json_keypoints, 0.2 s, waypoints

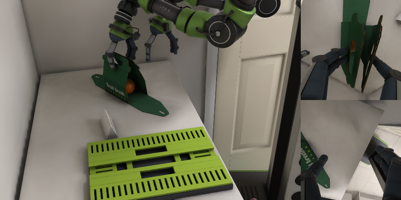R 427 -147 93, 1 4 -100, -81 -59 -3, 107, tips 0 -62 146, 12 62 147, -12 62 147. L 555 7 134, -2 -2 -100, 70 72 -3, 48, tips 0 50 145, 12 -15 147, -12 -15 147. Base. Camera 377 1190 686, 7 -85 -52, -100 -5 -4
{"right": {"points": [425.5, -152.2, 212.8, 478.1, -109.9, 95.0, 375.8, -185.0, 90.8], "thumb": [0.0, -62.2, 146.0], "index": [11.5, 62.0, 146.9], "middle": [-11.5, 61.8, 146.7]}, "left": {"points": [556.9, 10.0, 253.6, 578.5, 31.7, 132.7, 531.3, -16.8, 134.5], "thumb": [0.0, 49.9, 145.1], "index": [11.5, -14.7, 147.2], "middle": [-11.5, -15.0, 146.9]}, "base": [0.0, 0.0, 0.000]}

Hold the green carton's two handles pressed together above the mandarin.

{"right": {"points": [435.6, -158.9, 220.1, 478.1, -123.6, 100.8, 391.5, -187.8, 99.6], "thumb": [0.0, -51.2, 146.0], "index": [11.5, 51.0, 146.9], "middle": [-11.5, 49.8, 146.7]}, "left": {"points": [556.9, 10.1, 252.7, 571.8, 24.9, 132.1, 537.9, -10.0, 133.4], "thumb": [0.0, 29.9, 144.1], "index": [11.5, -11.7, 144.2], "middle": [-11.5, -10.0, 142.9]}}
